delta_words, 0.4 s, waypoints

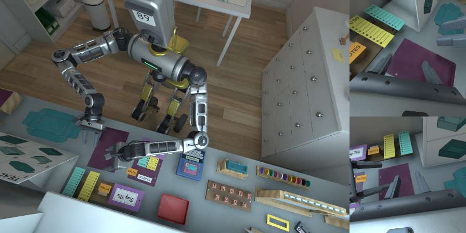R -326 762 214, -20 70 -69, -97 -4 24, 40. L -249 808 149, -75 67 -5, -7 0 100, 80. Base. Camera 852, 8 90 43, 100 -9 0

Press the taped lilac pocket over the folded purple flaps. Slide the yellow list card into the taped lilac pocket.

R right 7 up 3 near 136 tipnear 1 cw 1 tipright 2 open 26 L right 89 up 23 near 70 cw 12 tipleft 5 open 26 B500500500
